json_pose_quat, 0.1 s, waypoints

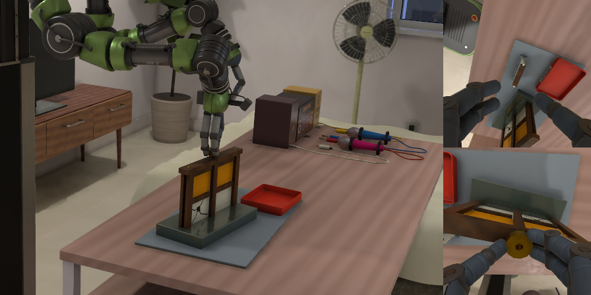R 640 -38 208, 1 -3 -100, 26 -97 3, 22, tips 0 -19 145, 12 20 146, -12 21 147. L 501 243 263, 8 -19 -98, 92 39 0, 39, tips 0 29 146, 12 -27 147, -12 -27 147. Base. Camera 1440 -1504 700, -45 85 -28, 87 48 6
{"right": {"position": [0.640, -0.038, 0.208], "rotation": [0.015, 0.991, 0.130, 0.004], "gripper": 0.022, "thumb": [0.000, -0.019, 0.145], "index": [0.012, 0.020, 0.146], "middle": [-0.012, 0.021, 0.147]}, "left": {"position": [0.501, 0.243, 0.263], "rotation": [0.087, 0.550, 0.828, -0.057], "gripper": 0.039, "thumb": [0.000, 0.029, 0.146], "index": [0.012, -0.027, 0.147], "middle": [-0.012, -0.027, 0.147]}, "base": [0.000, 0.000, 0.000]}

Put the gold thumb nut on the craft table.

{"right": {"position": [0.640, -0.039, 0.209], "rotation": [0.011, 0.946, 0.325, 0.004], "gripper": 0.007, "thumb": [0.000, -0.005, 0.140], "index": [0.012, 0.011, 0.143], "middle": [-0.012, 0.009, 0.143]}, "left": {"position": [0.502, 0.243, 0.263], "rotation": [0.087, 0.550, 0.829, -0.060], "gripper": 0.040, "thumb": [0.000, 0.030, 0.146], "index": [0.012, -0.028, 0.147], "middle": [-0.012, -0.028, 0.147]}, "base": [0.000, -0.001, -0.001]}
